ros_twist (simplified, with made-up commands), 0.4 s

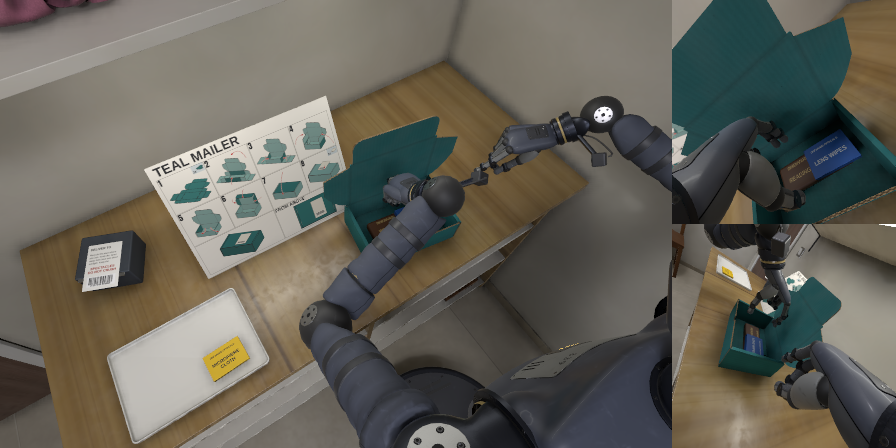R 518 -258 152, 11 25 -96, 39 88 27, 10, tips 18 48 123, 23 100 126, 5 47 123, -10 41 60, -22 40 54. L 529 -20 120, 1 0 -100, -100 -2 -1, 71, tips 15 -3 124, 24 -90 126, 6 -90 126, -10 -41 63, -22 -39 57. Base. Camera 145 311 870, 47 -19 -86, -39 -92 -1

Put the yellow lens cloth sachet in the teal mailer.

right_twist: {linear: {x: 0.000, y: 0.000, z: 0.000}, angular: {x: 0.00, y: 0.00, z: 0.00}}
right_gripper: {position: 0.014}
right_thumb: {thumb_x: 0.000, thumb_y: 0.000, thumb_z: 0.000}
right_index: {index_x: 0.000, index_y: 0.000, index_z: 0.000}
right_middle: {middle_x: 0.000, middle_y: 0.000, middle_z: 0.000}
right_ring: {ring_x: 0.000, ring_y: 0.000, ring_z: 0.000}
right_little: {little_x: 0.000, little_y: 0.000, little_z: 0.000}
left_twist: {linear: {x: -0.060, y: 0.219, z: 0.001}, angular: {x: 0.00, y: 0.01, z: 0.08}}
left_gripper: {position: 0.071}
left_thumb: {thumb_x: 0.000, thumb_y: 0.000, thumb_z: 0.000}
left_index: {index_x: 0.000, index_y: 0.000, index_z: 0.000}
left_middle: {middle_x: 0.000, middle_y: 0.000, middle_z: 0.000}
left_ring: {ring_x: 0.000, ring_y: 0.001, ring_z: 0.002}
left_little: {little_x: 0.000, little_y: 0.000, little_z: 0.003}
cmd_vel: {linear: {x: 0.000, y: 0.000}, angular: {z: 0.000}}
